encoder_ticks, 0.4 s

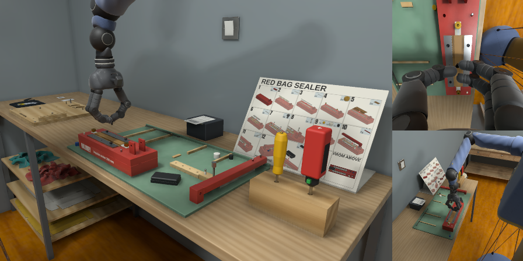R joints 86 16 -114 114 -69 -14 -1, 561 29 139, 1 0 -100, -99 -12 -1, 0, tips 0 -13 159, 15 11 161, -15 8 159. Torso joints 901. Camera 261 -917 406, 54 79 -30, 82 -57 0
3031,2233,755,3350,1262,1892,2041,0,0,-13,159,15,11,161,-15,8,159,901

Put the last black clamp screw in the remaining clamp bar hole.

3007,2138,765,3329,1248,1887,2084,0,0,-11,159,15,8,159,-15,8,159,899
